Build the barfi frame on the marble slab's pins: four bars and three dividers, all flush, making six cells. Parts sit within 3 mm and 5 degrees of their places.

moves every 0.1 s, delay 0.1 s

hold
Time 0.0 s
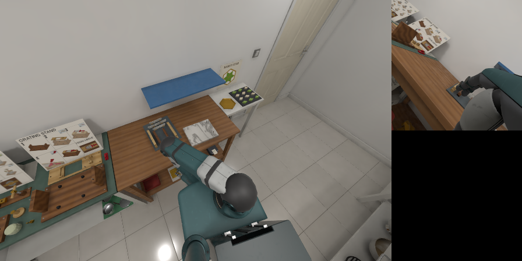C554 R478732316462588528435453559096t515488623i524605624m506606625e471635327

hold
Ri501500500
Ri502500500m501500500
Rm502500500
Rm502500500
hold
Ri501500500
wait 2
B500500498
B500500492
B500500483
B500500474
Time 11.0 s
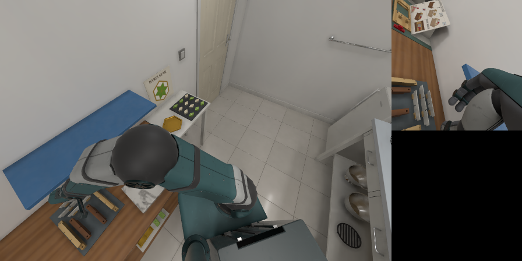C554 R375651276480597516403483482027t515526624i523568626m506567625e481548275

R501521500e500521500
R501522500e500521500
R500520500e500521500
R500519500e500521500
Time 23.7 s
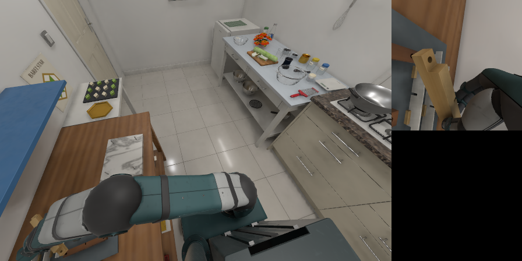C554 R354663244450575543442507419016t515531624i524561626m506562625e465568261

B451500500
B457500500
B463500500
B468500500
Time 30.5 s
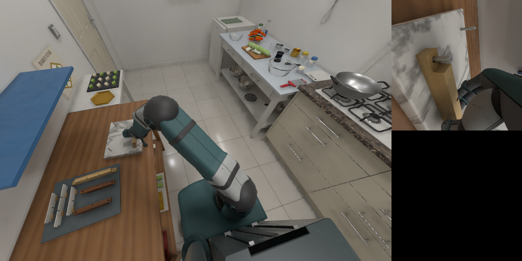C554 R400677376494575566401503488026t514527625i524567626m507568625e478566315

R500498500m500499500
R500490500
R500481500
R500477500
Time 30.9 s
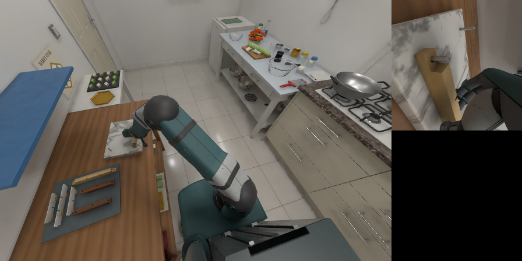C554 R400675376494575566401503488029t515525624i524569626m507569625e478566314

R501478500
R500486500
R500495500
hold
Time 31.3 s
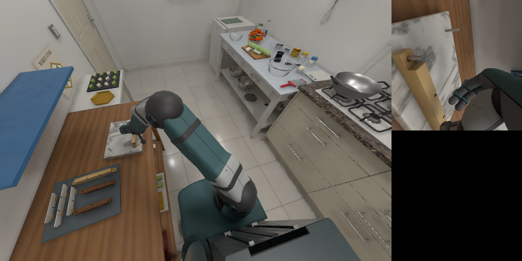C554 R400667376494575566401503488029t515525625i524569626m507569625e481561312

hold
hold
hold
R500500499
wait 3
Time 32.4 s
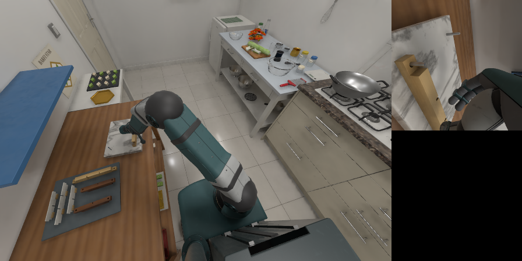C554 R401667375494575566401503488029t515525625i524569626m507569625e481561313

B451500500
B454500500
B466500500
B482500500
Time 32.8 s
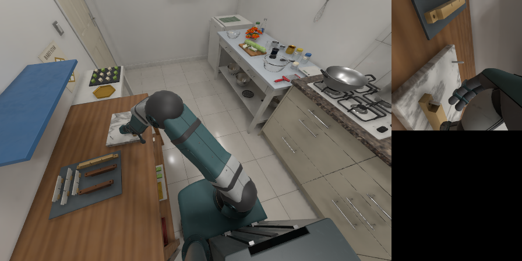C554 R400667376494575566401503488029t515525625i524569626m507569625e481560315

hold
hold
hold
hold
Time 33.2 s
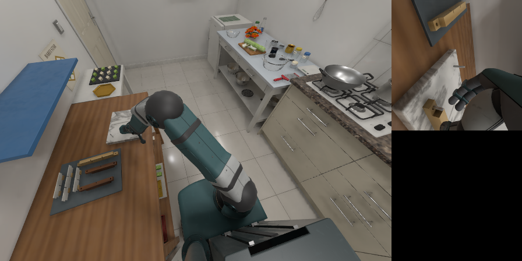C554 R401667375494575566401503488029t515525625i524569626m507569625e482560312

hold
hold
R495499495495503503500t500501500i500499500m500499500
R489498490490507506500
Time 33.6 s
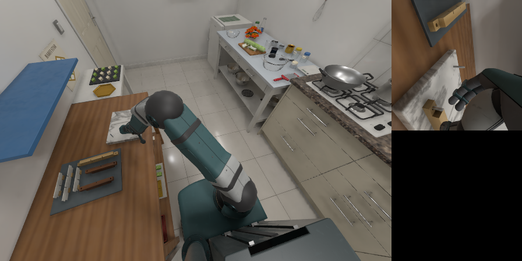C554 R400667375494575565401502488029t515525625i524569626m507569625e481560312

R483498485485511510500
R479498482481514512500
R476498479479516513500
R475498478478516513500
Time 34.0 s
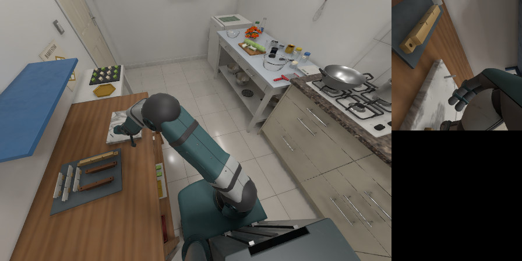C554 R393666368492588547401487508027t515526624i524568626m507568625e480561311

R475498477478517513500
R476498478477517513500
R476499477477517513500
R476499478477517513500
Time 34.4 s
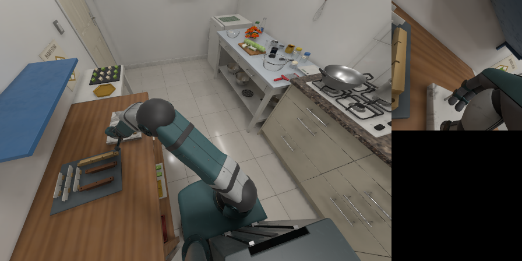C554 R382666358483597519410477538027t515526624i524568626m507568625e476563308

R476499477477517512500
R476500477476517512500
R476500477476518512500
R476500477476517511500
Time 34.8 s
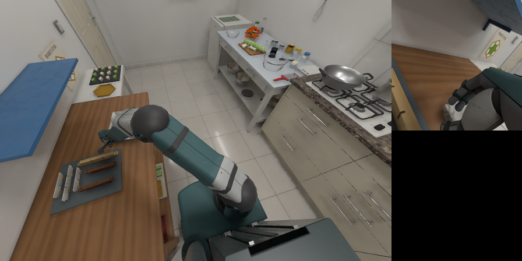C554 R371666348468594492428481567027t515526624i524568626m507568625e472566306

R477501477476517510500
R477501477476517510500
R479504479478516509500
R482509482482513508500
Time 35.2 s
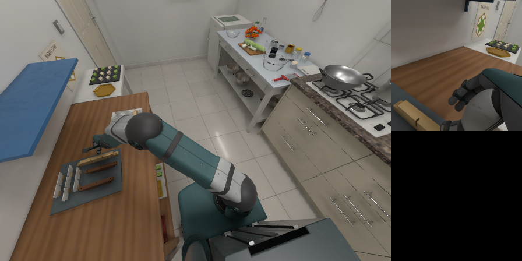C554 R361666337450582472449499586027t515526624i524568626m507568625e468570303

R489517489488508505500
R495521495494504502500
R499515499
hold
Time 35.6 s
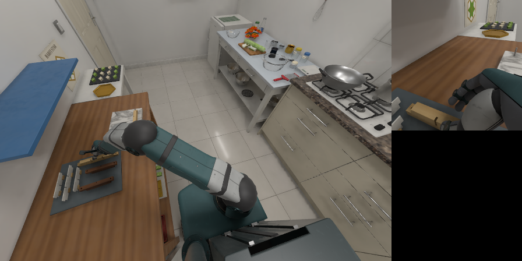C554 R356673333442574466459510591027t515526624i524568626m507568625e464576301

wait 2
R500500500
hold
R500504500500500501500
R500511500
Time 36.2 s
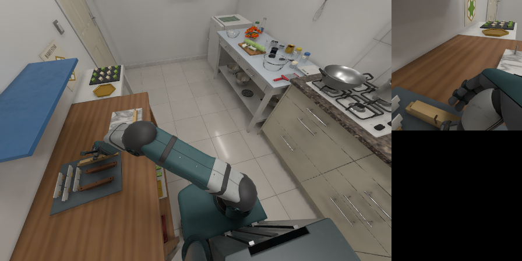C554 R356673333442574466459509591027t515526624i524568626m507568625e464577302

R501516500
R501517500
R500512500
hold
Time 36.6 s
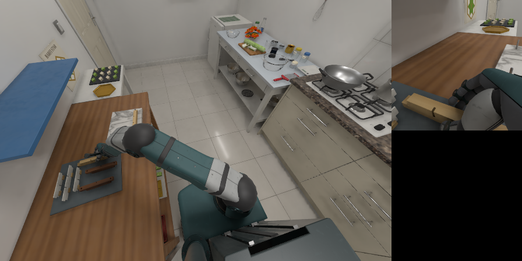C554 R356680333442574466459509591027t515526624i524568626m507568625e462581302

hold
Rt500505500i500493500m500495500
R501500500
Rt500505500i500493500m500495500
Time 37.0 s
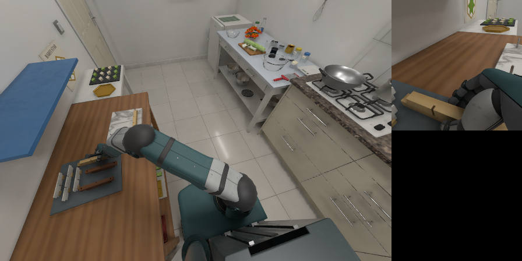C554 R356680333442574466459509591023t515528625i524565626m507566625e462582302

Rt500505500i500497499m500495500
Rt500499500m500495500
Rt500502499i500496499m500499499
R500500500t500507498i499495499m500498498
Rt500510497i499495499
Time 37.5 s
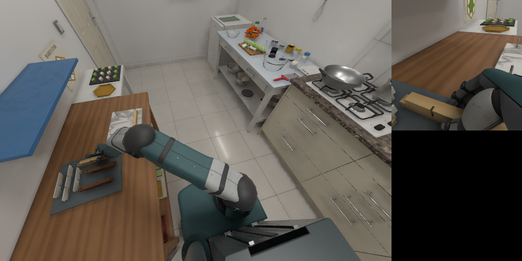C554 R356680333442574466459509591018t515528625i524562625m507561626e462582302

hold
Rt501508498
Rm499497499
hold
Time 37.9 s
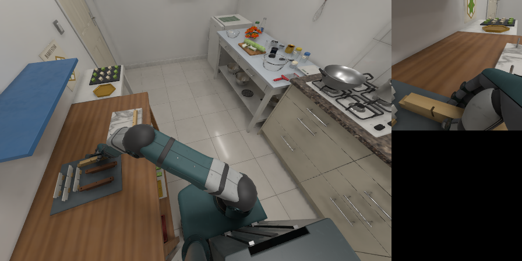C554 R356680333442574466459509591016t515530624i524561626m507562625e462582302

hold
R500489500
R502479499
R508474494500499500500
R517477486
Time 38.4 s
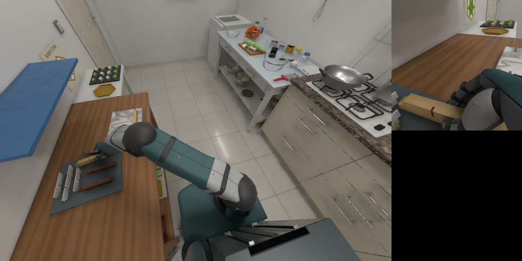C554 R357675332442574466459509591016t515530624i524561626m506562625e463579302

R530486475500498500500
R542496466500497500500
R548501461500496500500
R548502460500496500500
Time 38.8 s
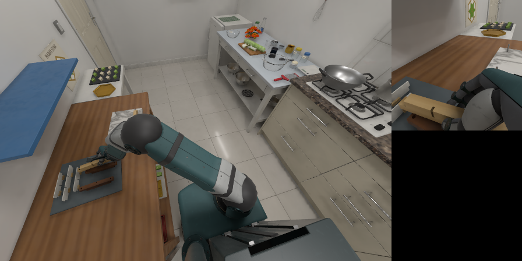C554 R371670322443574464456509589016t515530624i524561626m506562625e469566298

R548502459500496499500
R548503458500495499500
R548503458500495499500
R548503459500495500500
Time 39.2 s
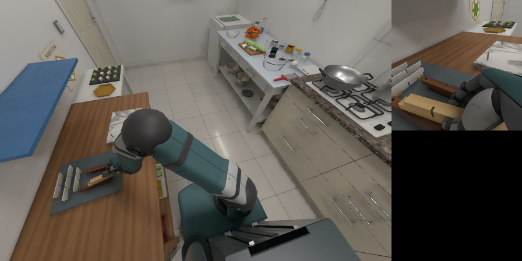C554 R392671305445574461450508586016t515530624i524561626m506562625e476556291

R548502459500494500500
R545504461500494499500
R532515471499495499500
R518525482
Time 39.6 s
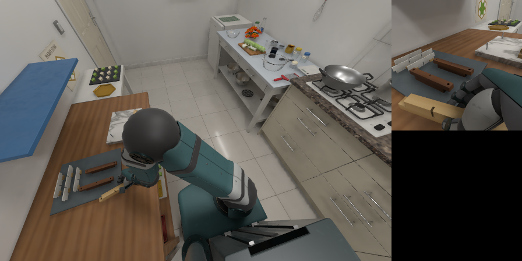C554 R411673290448574457444508582016t515530624i524561626m506562625e481550286

R506527491
R501520496501498499500
R500510498505495496500
R499502499508491492500
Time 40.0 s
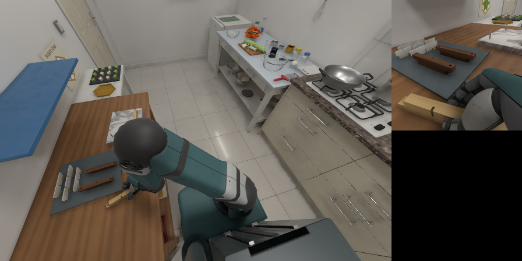C554 R414683287451575456441508581016t515530624i524561626m506562625e474556285

R498499499511488490500
R497499498512485489500
R497499498513484490500
R497499499513484492500t499507499m500499500
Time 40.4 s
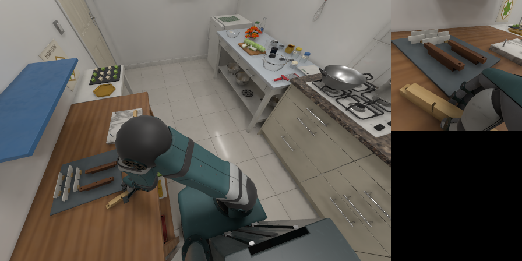C554 R414683286470588462428505569016t517530624i524562626m506561625e477553284

R498499499513483494500
R498499498513483494500t497508498
R498500497512484495500
R499500497510486497500
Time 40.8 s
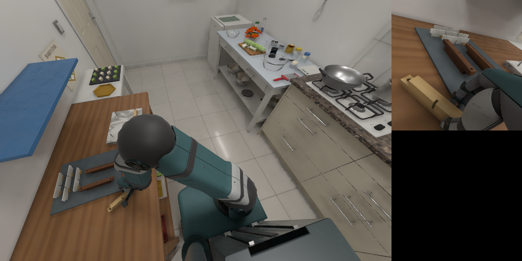C554 R414682287486596474414501551017t517530625i524562626m506560625e479551283

R499500498506492499500
R500501499502497500500
Rm500498499
hold
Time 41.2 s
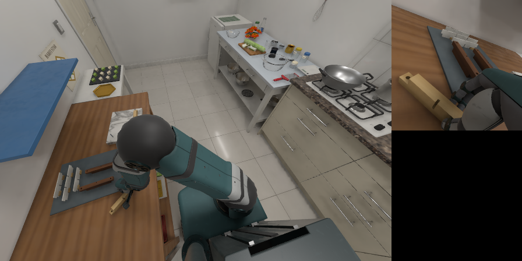C554 R414682286490598481409499542016t515530624i524562626m506561625e479551283

R500499499t499508498i499493498m500497499
R500491500t500511497i499492498m500496498
R500480500
R500466499
R501459494500499500500t502511497
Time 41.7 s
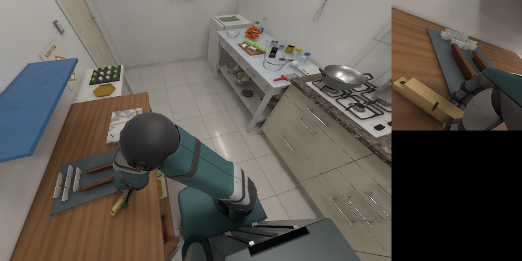C554 R414679286490598480409499542016t514530624i524561626m506561625e483548282

R501464475500494500500
R501475455500489499500
R500487443500487499500
R500495442500487500500
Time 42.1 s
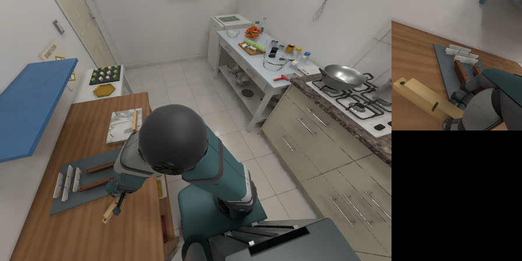C554 R414664277492598480406499534016t514531624i524561626m506561625e494540277

R500499451499489500500
R500500464499492500500
R500500479
R501500491500498500500t503511497
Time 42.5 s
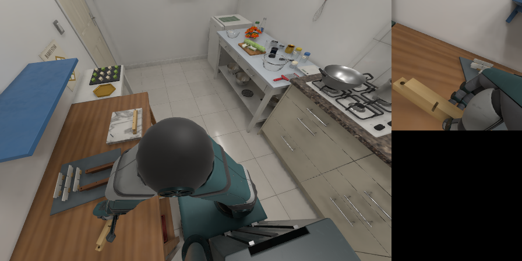C554 R414663258496598479402500519016t514531624i524561626m506561625e495540271

hold
hold
R500500499
hold
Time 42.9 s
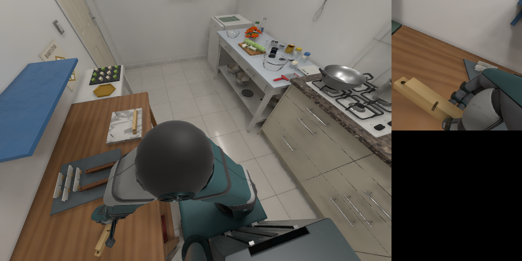C554 R414663255496598479402500517016t515531624i524561626m506561625e495540270

hold
R500500500
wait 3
Rt504511497 B503500500
B507500500
B513500500
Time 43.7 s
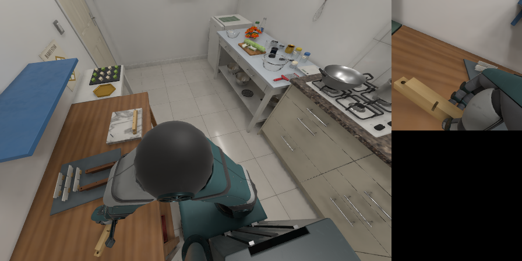C554 R414663255496598479402500517016t515531624i524561626m506561625e494540270

B519500500
R500500500 B525500500
B530500500
B535500500
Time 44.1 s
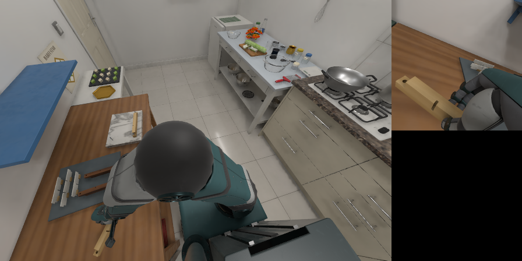C554 R414663255496598479402500517016t516530624i524562626m506561624e494540270

B540500500
B545500500
B550500500
B554500500
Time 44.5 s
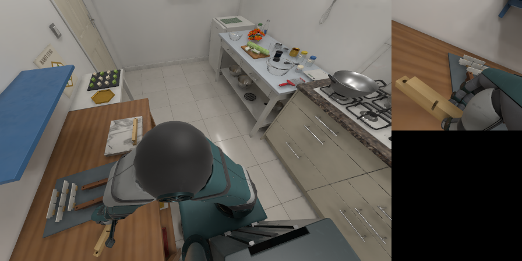C554 R414663255496598479402500517016t516530624i524562626m506561624e494540270

B557500500
B561500500
B564500500
B567500500
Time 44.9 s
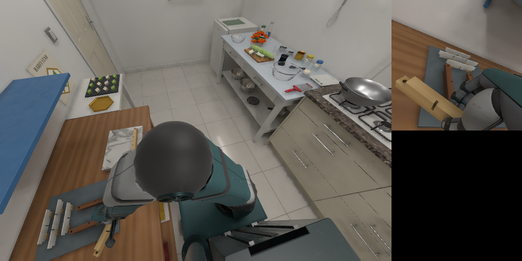C554 R414663255496598479402500517016t516530624i524562626m506561624e494540270

B570500500
B572500500
B573500499
B575500499
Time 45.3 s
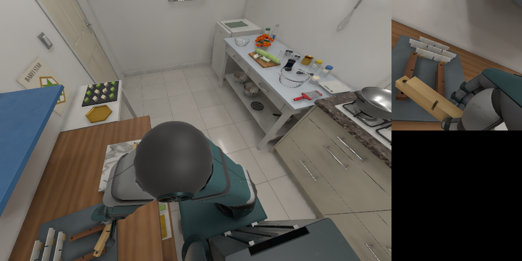C554 R414663255496598479402500517016t516530624i524562626m506561624e494540270

R500499500 B576500500
B577500500
B576500500
B575500500
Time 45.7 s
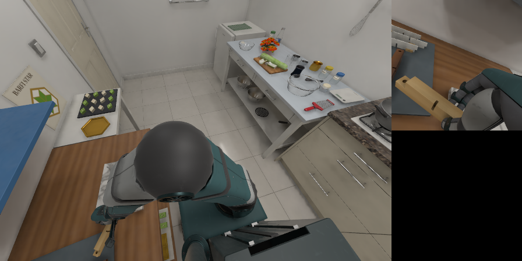C554 R414663255496598479402500517016t516530624i524562626m506561624e494540270

B575500500
B574500500
B572500500
B570500500
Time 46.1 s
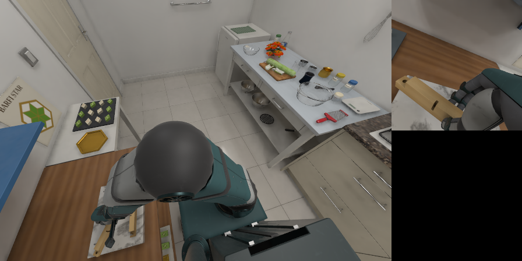C554 R414663255496598479402500517016t516530624i524562626m506561624e494540270

B568500500
Rt501511497 B565500500
B562500500
B558500500
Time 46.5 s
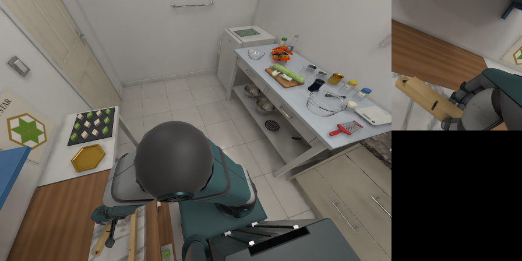C554 R414663255496598479402500517016t516530624i524562626m506561624e494540270

B554500500
B550500500
B546500500
B541500500
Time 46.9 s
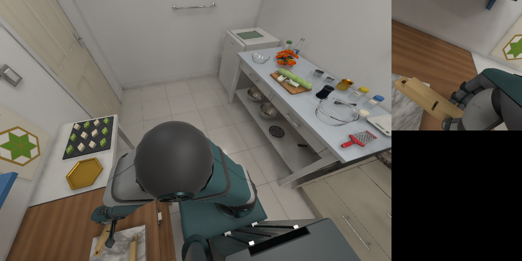C554 R414663255496598479402500517016t515531624i524561626m506561624e494540270

B535500500
B530500500
B525500500
B520500500
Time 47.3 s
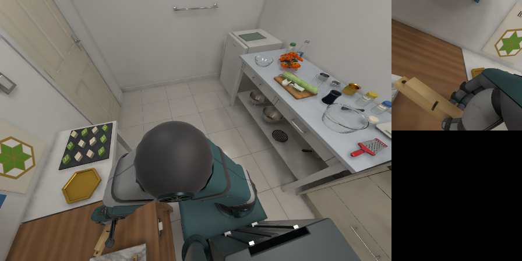C554 R414663255496598479402500517016t515531624i524561626m506561624e494540270

B515500500
B509500500
hold
B500500505
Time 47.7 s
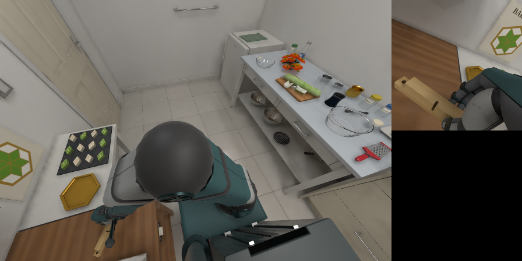C554 R414663255496598479402500517016t515531624i524561626m506561624e494540270

B500500515
B500500526
R500500500 B500500535
R500500499 B500500544
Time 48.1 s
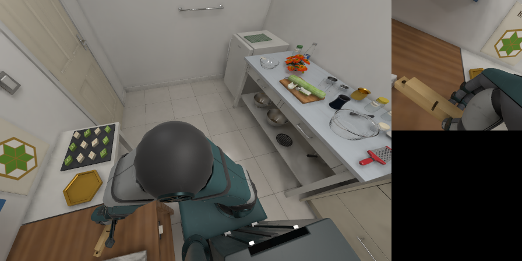C554 R414663255496598479402500517016t515531624i524561626m506561624e494540270

B500500553
Rt503511497 B500500561
R500499499 B500500567
B500500573
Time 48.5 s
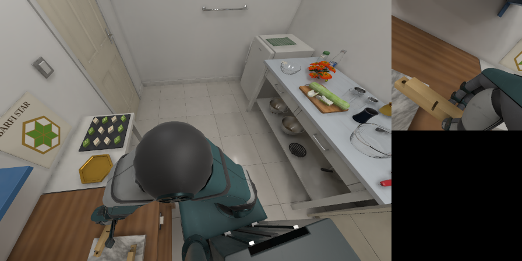C554 R414663255496598479401500517016t515531624i524561626m506561624e494540270

B500500577
R501500500 B500500580
B500500582
B500500583
